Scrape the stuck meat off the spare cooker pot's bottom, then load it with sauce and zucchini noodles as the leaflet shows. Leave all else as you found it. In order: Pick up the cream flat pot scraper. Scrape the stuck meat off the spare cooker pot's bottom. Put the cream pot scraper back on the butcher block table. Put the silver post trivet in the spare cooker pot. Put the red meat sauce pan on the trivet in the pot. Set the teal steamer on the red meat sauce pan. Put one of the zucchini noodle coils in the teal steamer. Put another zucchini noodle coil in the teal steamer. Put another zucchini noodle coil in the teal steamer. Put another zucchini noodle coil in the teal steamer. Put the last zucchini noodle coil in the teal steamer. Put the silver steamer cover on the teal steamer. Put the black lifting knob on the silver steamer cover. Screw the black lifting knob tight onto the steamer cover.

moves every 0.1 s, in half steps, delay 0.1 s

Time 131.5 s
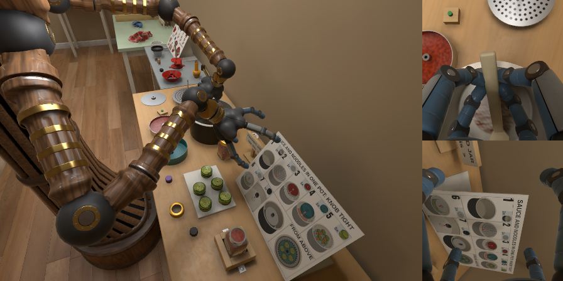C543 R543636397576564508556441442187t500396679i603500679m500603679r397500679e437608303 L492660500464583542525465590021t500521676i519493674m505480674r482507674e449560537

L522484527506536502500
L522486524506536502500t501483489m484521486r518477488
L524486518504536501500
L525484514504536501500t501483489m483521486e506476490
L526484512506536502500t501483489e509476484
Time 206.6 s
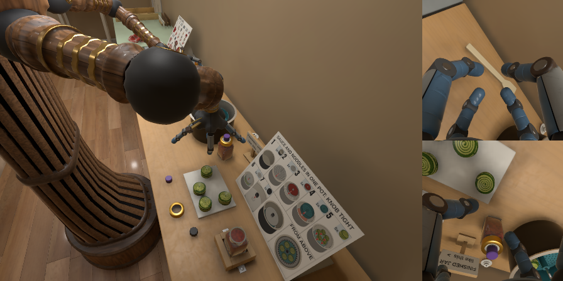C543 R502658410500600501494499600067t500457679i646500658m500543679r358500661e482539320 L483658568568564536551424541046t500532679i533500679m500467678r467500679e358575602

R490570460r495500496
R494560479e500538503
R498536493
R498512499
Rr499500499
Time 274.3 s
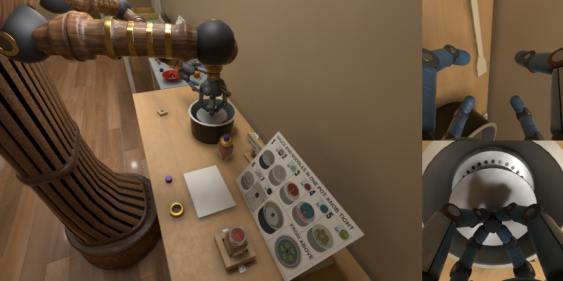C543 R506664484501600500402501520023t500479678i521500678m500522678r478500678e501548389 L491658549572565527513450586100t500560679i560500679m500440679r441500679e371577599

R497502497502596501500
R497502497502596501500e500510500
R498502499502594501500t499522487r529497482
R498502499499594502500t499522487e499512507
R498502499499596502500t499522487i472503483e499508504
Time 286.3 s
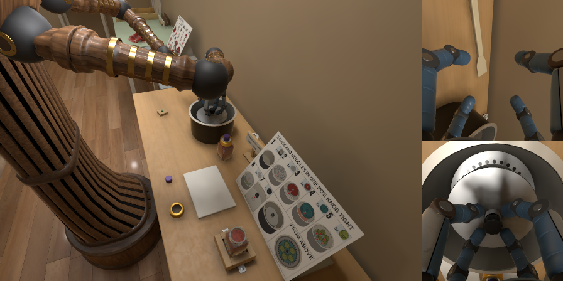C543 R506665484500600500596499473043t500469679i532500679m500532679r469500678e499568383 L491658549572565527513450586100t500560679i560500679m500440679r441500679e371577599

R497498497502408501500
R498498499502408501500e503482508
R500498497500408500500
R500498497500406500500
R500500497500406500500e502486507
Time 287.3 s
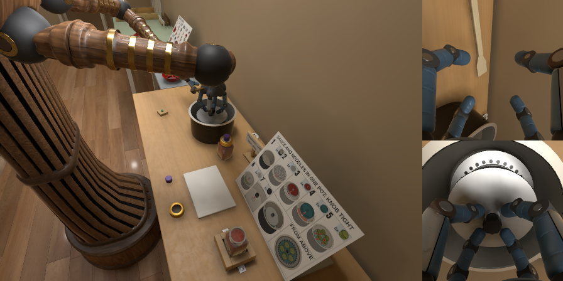C543 R505665484500600500515500599043t500469679i532500679m500532679r469500678e500560385 L491658549572565527513450586100t500560679i560500679m500440679r441500679e371577599

R500498497500406500500e501492508
R497500497500406500500
R498498499501408498500e501492508
R497498497501408498500
R498498496500406500500e501492508
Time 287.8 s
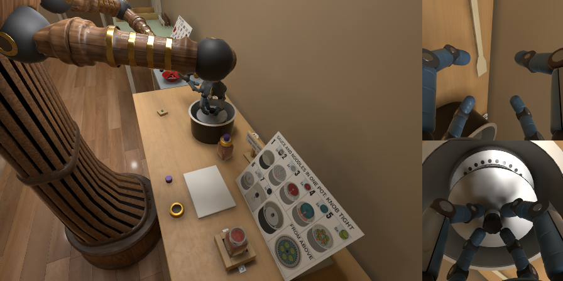C543 R505665484500600500426500568043t500469679i532500679m500532679r469500678e500556386 L491658549572565527513450586100t500560679i560500679m500440679r441500679e371577599

R500498497500406500500
R500498500500408500500e499496510
R497500497500408500500
R498498496501408498500e500494506
R498498496501408498500
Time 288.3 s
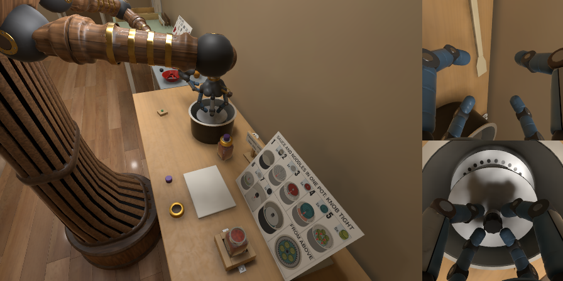C543 R505665484500600500401500485043t500469679i532500679m500532679r469500678e501554387 L491658549571565527513450586100t500560679i560500679m500440679r441500679e371577599

R500496497500406500500e501494508
R500498497500406500500
R500498497501408498500e500496503
R497498497500408500500
R498498499500414500500t500504500i496500500m500497500r503500500e499496510
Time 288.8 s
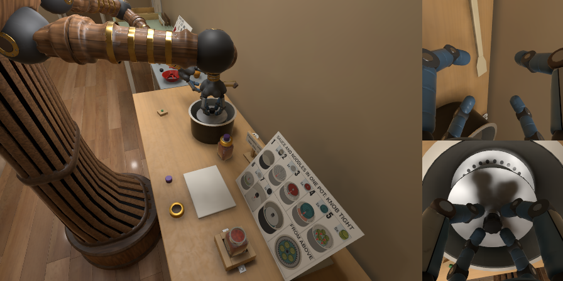C543 R505665484500600500442500419043t500469679i532500679m500532679r469500678e501552388 L491658549572565527513450586100t500560679i560500679m500440679r441500679e371577599

R498500499502436501500t500509500i491500500m500491500r509500500
R500500497500460500500t500512500i488500500m500489500r511500500
R498500496500482500500t500512500i487500500m500488500r512500500
Rt500502499i493500499m500493499r507500499
Rt500510493i486500491m501486491r513500492
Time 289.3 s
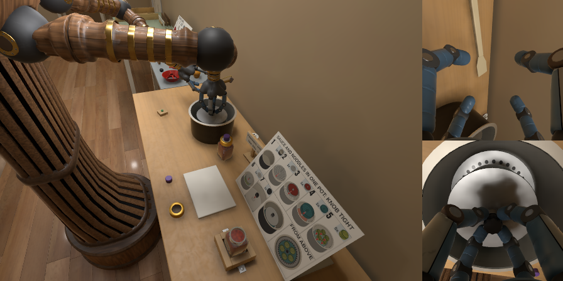C543 R506665484500600500481500402026t500478681i523500681m499524681r477500680e501552388 L491658549572565527513450586100t500560679i560500679m500440679r441500679e371577599

Rt500518487i475499482m501474482r524500483
R497500497500506500500t500517490i477500485m501478486r521500486
R497502497500518500500r521500487
R498504496500538500500i479501487m500479488r520499488e499506507
R498504496500566500500t500517490i476501485m500477486r522498486
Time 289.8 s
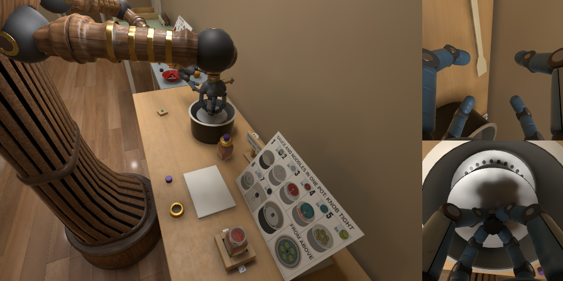C543 R505665484500600500472500404024t500479678i522499678m500522678r479501678e501552388 L491658549572565527513450586100t500560679i560500679m500440679r441500679e371577599

R498504496500588500500t500519488i472502482m500473483r526498483e499514502
R498504496500596500500t500521487i470502480m500471481r528498482
R498504496500596500500m499471481e499514502
R498502496500596500500
R497502497500596500500e499514502
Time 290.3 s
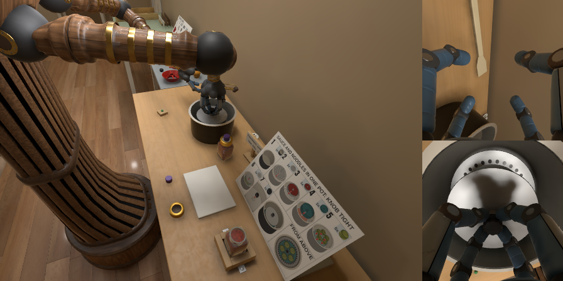C543 R506666484500600500407500464023t500479678i521499678m500522678r479501677e501554387 L491658549572565527513450586100t500560679i560500679m500440679r441500679e371577599

R497502497500596500500e499512504
R497502497500596500500e497536492
R497502497500596500500
R497502497502596501500
R497502497502596501500
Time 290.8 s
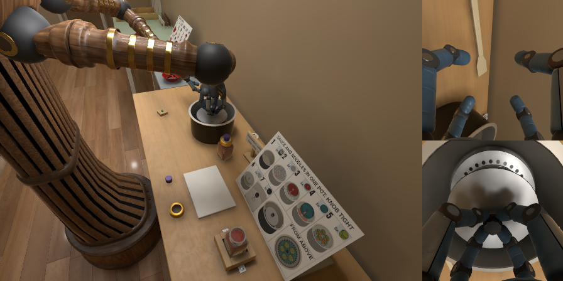C543 R506666484501600500410500543023t500479678i521499678m500522678r479501677e500559385 L491658549572565527513450586100t500560679i560500679m500440679r441500679e371577599

R497502497499596502500i470503481r528497482
R497502497499596502500e496522502
R497502497500596500500
R497502497500598500500e496522499
R498502499502598501500
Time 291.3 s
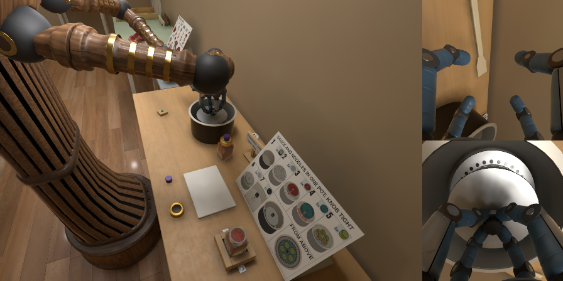C543 R505666484500600500478500598023t500479678i521499678m499522678r478500677e499565384 L491658549572565527513450586100t500560679i560500679m500440679r441500679e371577599

R498502499500596500500e496522499
R498502499500596500500
R498502499500596500500e494522500
R498502499500596500500
R498502499500596500500e494522498
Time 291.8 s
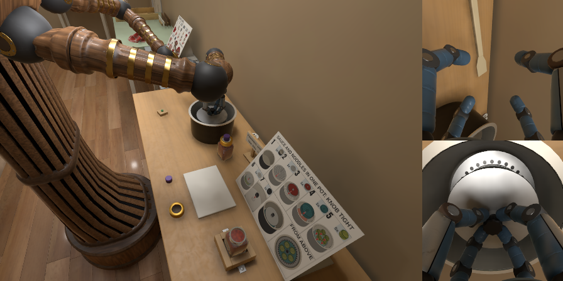C543 R505666484500600500564500577023t500479678i521499678m500522678r479500677e498570382 L491658549572565527513450586100t500560679i560500679m500440679r441500679e371577599

R498502499502596501500
R498502499500596500500e491530495
R500502497500596500500m501471482r529496482e491528498
R500502497500596500500
R498502499501596498500e491528498
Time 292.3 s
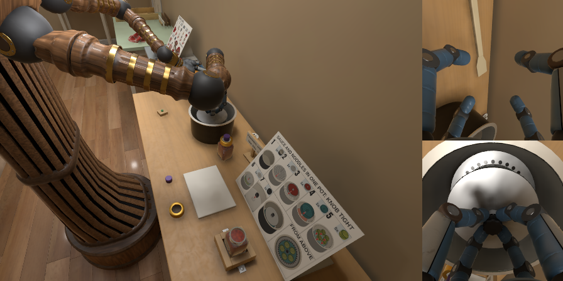C543 R505666484500600500600500497023t500479678i521499678m500522678r479500677e496577381 L491658549572565527513450586100t500560679i560500679m500440679r441500679e371577599

R497502497501596498500
R500502497500596500500e489530501
R500502497500598500500
R498502499500600500500e487534502
R497502497500586500500t500511495i484502492m501484492r515498492
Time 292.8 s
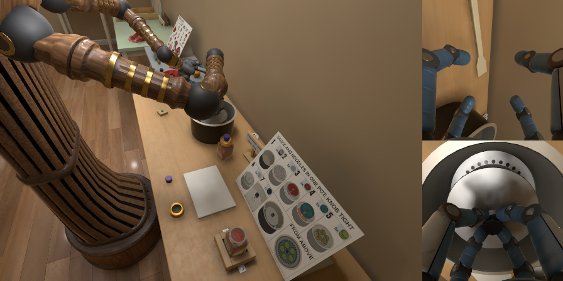C543 R505666484500600500559500419023t500479678i521499678m500522678r479500677e494585380 L491658549572565527513450586100t500560679i560500679m500440679r441500679e371577599

R498502496500562500500t500499500i499500500m500499500r501500500
R500502497500536500500i501500500m500501500r499500500
Rt500499499i501500499m500501499r499500499
R497502497t500499499i502501499m500502499r499500499
Rt500498500i502501500m500502500r498499500e502494504
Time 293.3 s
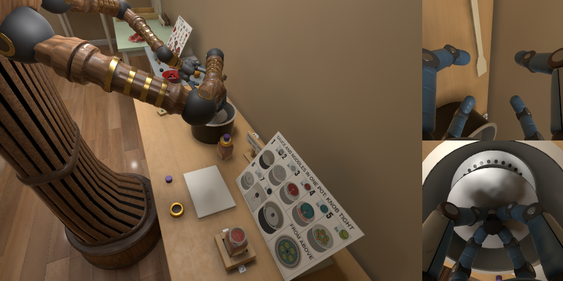C543 R505666484500600500523500403028t500476678i524499678m500524678r476501678e491590380 L491658549572565527513450586100t500560679i560500679m500440679r441500679e371577599

Rt500492501i508501501m500507501r492499501
R500498497i508501501r493500501
Ri505500501
Ri502500500
R498496499500492500500
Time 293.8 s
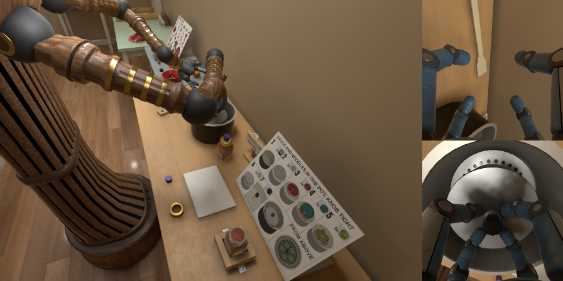C543 R505666484500600500523500403043t500468679i532500679m500531679r469500678e492589380 L491658549572565527513450586100t500560679i560500679m500440679r441500679e371577599

R498492499500478500500
R498492496501454498500
R498496496501424498500r499500500e512472502
R500498497500408500500
R500498497500404500500e513466509
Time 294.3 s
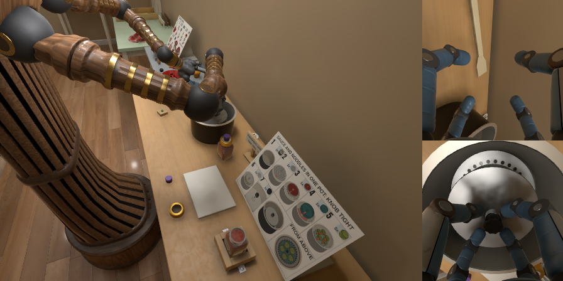C543 R505665484500600500570500428043t500468679i532500679m500531679r468500678e494584380 L491658549572565527513450586100t500560679i560500679m500440679r441500679e371577599

R498498499500402500500
R498498499500402500500e509472508
R500498497500402500500
R500498497502402501500e508474506
R498498496502402501500
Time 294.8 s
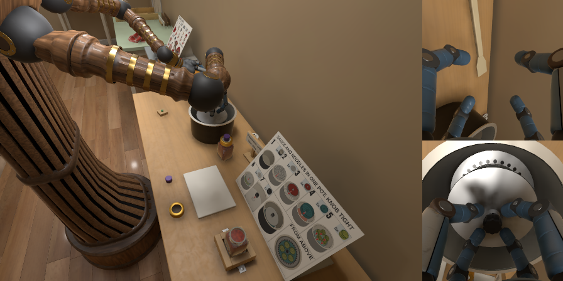C543 R505665484500600500599500514043t500468679i532500679m500531679r468500679e497576381 L491658549572565527513450586100t500560679i560500679m500440679r441500679e371577599

R500498497500404500500e506478508
R500498497500406500500e507478511
R498498499500406500500
R498498499500406500500e505478507
R498498496500408500500
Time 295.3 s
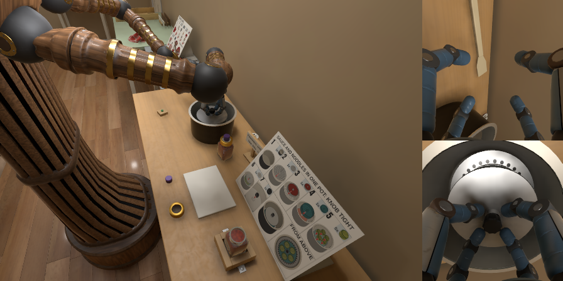C543 R505665484500600500558500582043t500468679i532500679m500531679r468500679e498571382 L491658549572565527513450586100t500560679i560500679m500440679r441500679e371577599

R500498497500408500500e503482508
R497498497500406500500
R497498497500406500500e503484508
R498498499500406500500
R500498497500406500500e502486510
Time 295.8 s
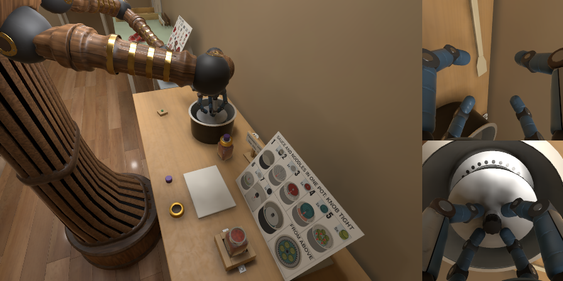C543 R505665484500600500472500596043t500468679i532500679m500531679r468500679e499565383 L491658549572565527513450586100t500560679i560500679m500440679r441500679e371577599

R498500496502408501500e503476508
R500498497503408500500e505466512
R500496497501406498500
R500496497500406500500e501490511
R497500497500408500500
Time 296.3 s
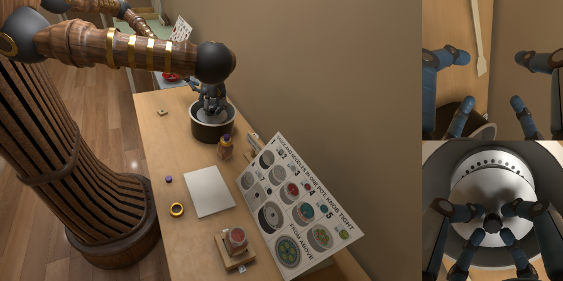C543 R505665484500600500408500538043t500468679i532500679m500531679r468500679e500559385 L491658549572565527513450586100t500560679i560500679m500440679r441500679e371577599

R497500497501408498500e501492508
R497500497500406500500
R500496497500406500500e501492508
R500498497501416498500t500505500i496500500m500496500r504500500
R500498497501438498500t500510500i490500500m500490500r509500500
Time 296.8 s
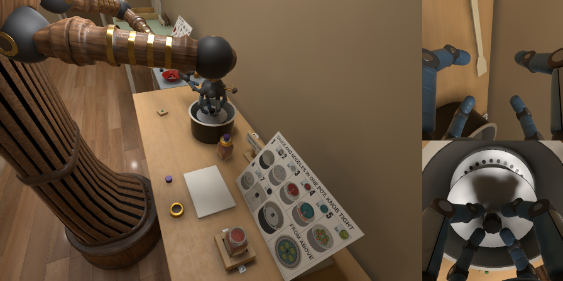C543 R505665484500600500415500447042t500469679i531500679m500531679r469500679e501555387 L491658549572565527513450586100t500560679i560500679m500440679r441500679e371577599

R498498496500462500500t500512500i488500500m500488500r511500500
R500498497500484500500t500512500i488500500m500488500r512500500e499500507
Rt500503499i493500499m500496499r508500499
R497500497t500511493i486500491m500484490r514500492
Rt500519487i474499482m500472481r525499483
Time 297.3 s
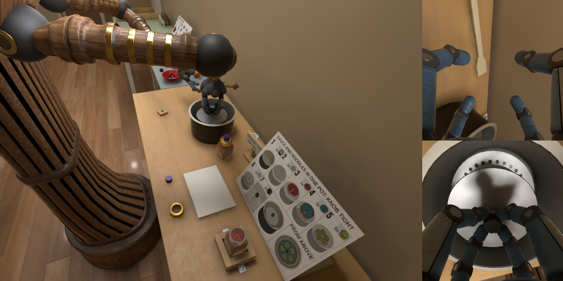C543 R506665484500600500426500433027t500477681i522500681m500524681r477500680e501555387 L491658549572565527513450586100t500560679i560500679m500440679r441500679e371577599

R497504497500506500500t500524484i469500477m500467477r530500478
R497508497500520500500i470500480m500468479r529500480
R497510497500540500500t500522486e497532497
R497510497500568500500r528500482e493554489
R498510496502588501500t500522487e494548492
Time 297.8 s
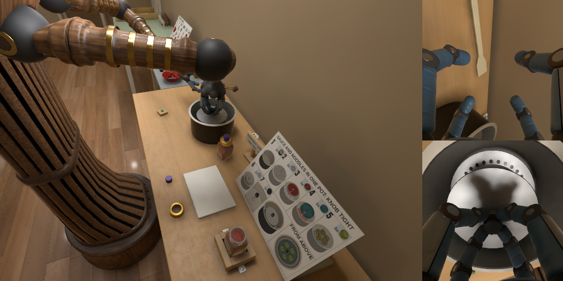C543 R505666484501600500413500451024t500478678i521500678m500522678r479500678e500557386 L491658549572565527513450586100t500560679i560500679m500440679r441500679e371577599

R500510497502594501500e495530496
R497510497500594500500e496526502
R497510497500594500500e496526502
R500510497499594502500e494528500
R498510496499596502500e494526500
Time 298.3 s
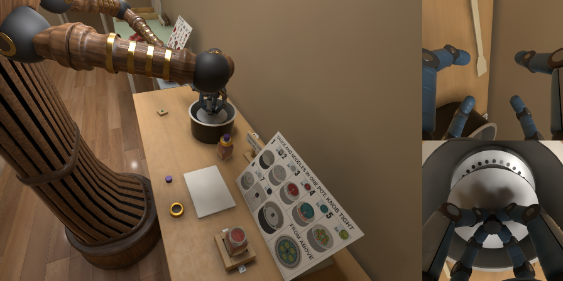C543 R505666484500600500410500543024t500478678i521500678m501522678r479500678e499566384 L491658549572565527513450586100t500560679i560500679m500440679r441500679e371577599

R497510497500598500500e494526498
R497508497500598500500e494528498
R497508497500600500500e494528498
R497510497500600500500e493528499
R497508497500598500500e493528499
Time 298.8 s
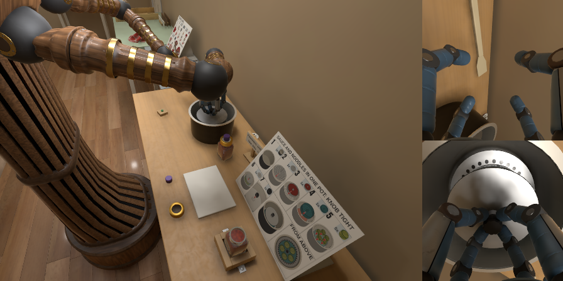C543 R505666484500600500472500596024t500478678i521500678m501522678r479500678e498570383 L491658549572565527513450586100t500560679i560500679m500440679r441500679e371577599

R498508496502598501500e491532498
R498508496502600501500e491534498
R497508497500600500500e492530501
R497508497500598500500m498469479r528498482e490534502
R497508497500598500500e489536501
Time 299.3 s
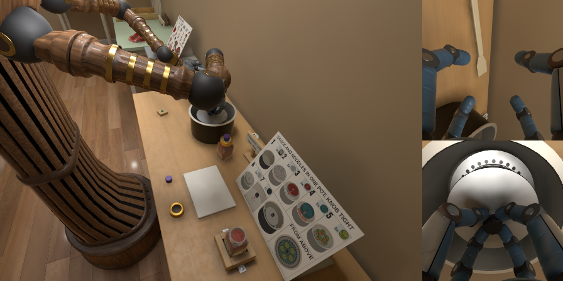C543 R506666484501600500567499575024t500478678i521498678m502522678r479502677e496578381 L491658549572565527513450586100t500560679i560500679m500440679r441500679e371577599

R497508497500600500500e487536500
R497508497500600500500i471505481m495469480r527494482e487534502
R497508497502600501500i471509482m492470481r527491483e487536502
R497506497502600501500i471511482m490470481r526488484e486538504
R497506497500600500500i471512482
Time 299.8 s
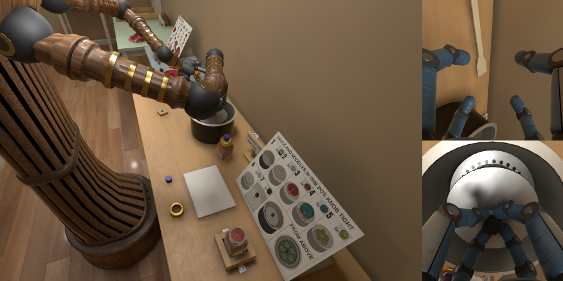C543 R506666484500600501600500501023t500478678i521494677m505521677r480506677e494584380 L491658549572565527513450586100t500560679i560500679m500440679r441500679e371577599

R498506499500600500500i471513482m489470481r526486484e484538507
R498506499500602500500i471514481r526485483
R498506499500600500500t501522487i471516481m487470481r526483483e482538508
R498506499500582500500
R498506499500556500500t501522487i472519482m484470481r526479483
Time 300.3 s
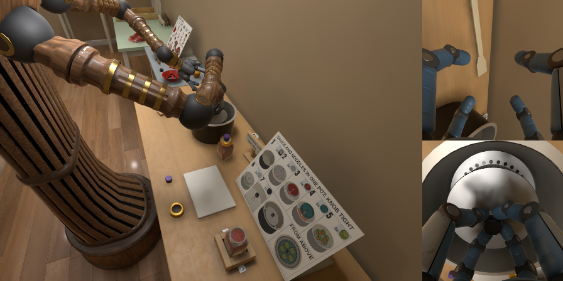C543 R505666484500600500564500423022t500479678i520493677m506521677r480507677e490594380 L491658549572565527513450586100t500560679i560500679m500440679r441500679e371577599

R497506497500532500500
Rt501522487i473519482r528479482
hold
Rt501522486i473521481m485470480r528478481
Rt501519489i474513483m487474483r527486483
